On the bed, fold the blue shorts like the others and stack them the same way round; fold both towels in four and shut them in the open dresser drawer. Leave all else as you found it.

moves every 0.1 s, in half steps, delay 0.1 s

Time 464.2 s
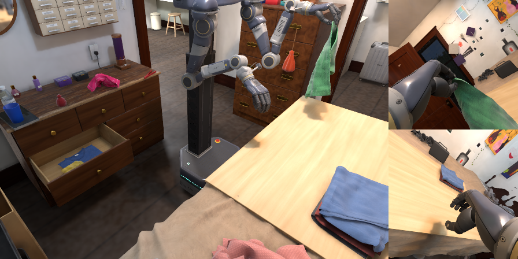C536 R582645493514597479553475419039t515520624i522574626m504574625r487575622l472577609e501640561 L673569562553567448452574547000t516455622i521442626m504443624r488448622l473446609e619629604

hold
hold
hold
hold
hold
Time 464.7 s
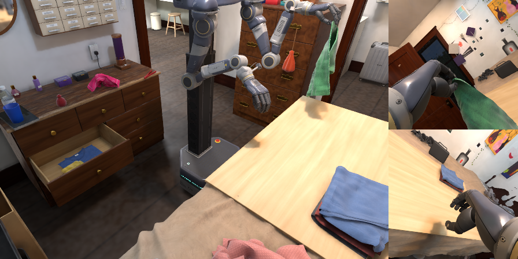C536 R582645493514597479553475419039t515520624i522574626m504574625r487575622l472577609e501640561 L673569562553567448452574547000t516455622i521442626m504443624r488448622l473446609e619629604

hold
hold
hold
hold
hold
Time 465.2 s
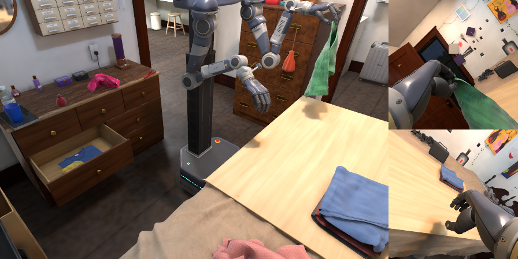C536 R582645493514597479553475419039t515520624i522574626m504574625r487575622l472577609e501640561 L673569562553567448452574547000t516455622i521442626m504443624r488448622l473446609e619629604

hold
hold
hold
hold
hold
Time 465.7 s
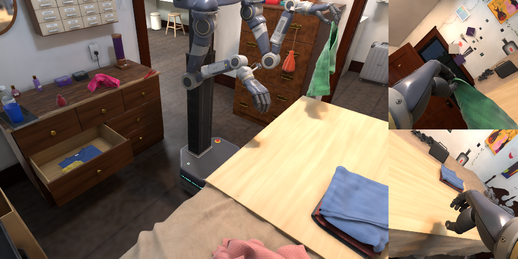C536 R582645493514597479553475419039t515520624i522574626m504574625r487575622l472577609e501640561 L673569562553567448452574547000t516455622i521442626m504443624r488448622l473446609e619629604

hold
hold
hold
hold
hold
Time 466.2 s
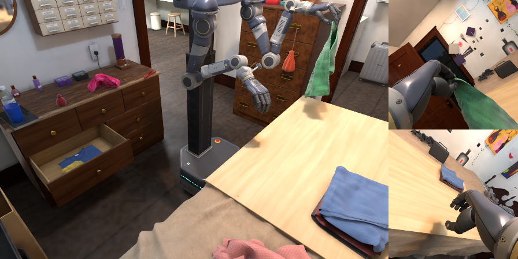C536 R582645493514597479553475419039t515520624i522574626m504574625r487575622l472577609e501640561 L673569562553567448452574547000t516455622i521442626m504443624r488448622l473446609e619629604

hold
hold
hold
hold
hold
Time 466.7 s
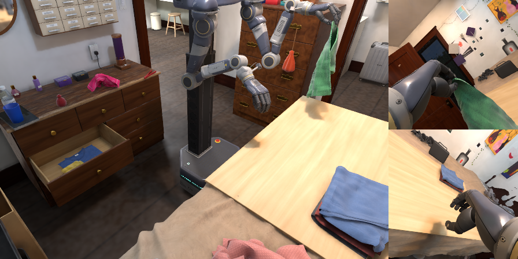C536 R582645493514597479553475419039t515520624i522574626m504574625r487575622l472577609e501640561 L673569562553567448452574547000t516455622i521442626m504443624r488448622l473446609e619629604

hold
hold
hold
hold
hold
